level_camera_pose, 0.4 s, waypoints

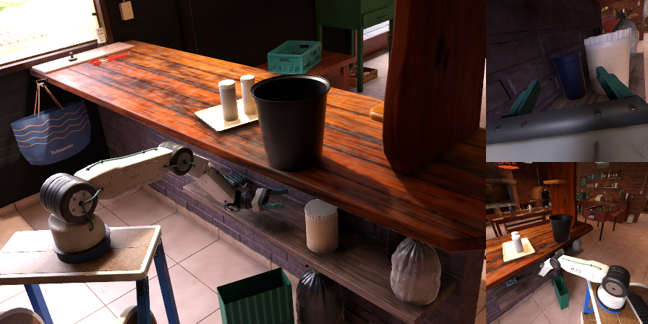R 51 1121 1794, 96 -12 -26, -26 1 -97, 96. Camera 1249, -5 46 89, 99 10 0
R513780698596488474474501403096

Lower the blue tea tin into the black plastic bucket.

R522784697596504473473500404096
